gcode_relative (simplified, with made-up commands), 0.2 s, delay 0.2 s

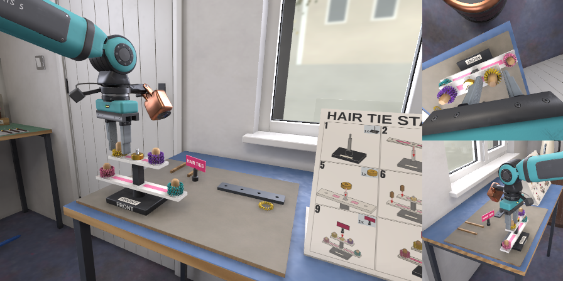R 547 -118 905, 0 0 -100, 23 97 0, 45. Camera 124 -531 1059, 91 35 -23, 36 -93 3

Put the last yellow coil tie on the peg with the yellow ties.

G91 G1 X3.8 Y-15.8 Z21.3 A0.0 B0.0 C0.0 S51.6
